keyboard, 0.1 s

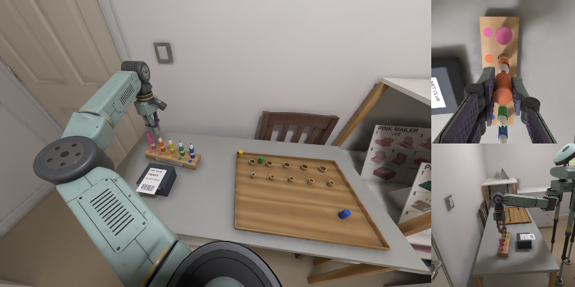R -278 397 542, 0 100 0, 28 0 96, 20. Base. Camera 581, 0 67 74, 100 0 0

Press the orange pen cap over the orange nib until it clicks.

> f8 x9
